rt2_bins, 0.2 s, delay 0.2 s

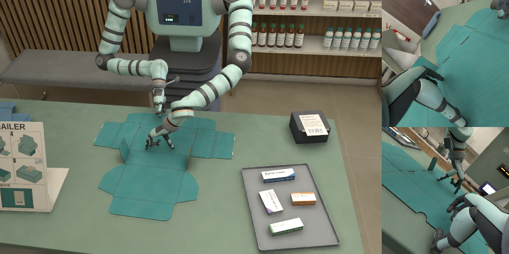R 357 -39 11, 26 13 -96, 97 0 26, 26, tips 14 13 91, 13 65 91, 6 37 62. L 549 -7 17, 8 1 -100, -17 99 0, 61, tips 12 11 103, 12 -88 104, 5 -37 62. Base. Camera 1462 311 967, -73 -15 -67, -17 98 -4

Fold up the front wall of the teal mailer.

0 132 128 128 128 128 128 175 128 128 128 128 128 128 128 128 128 127 128 124 128 128 128 62 128 128 128 128 128 128 128 128 128 128 128 128
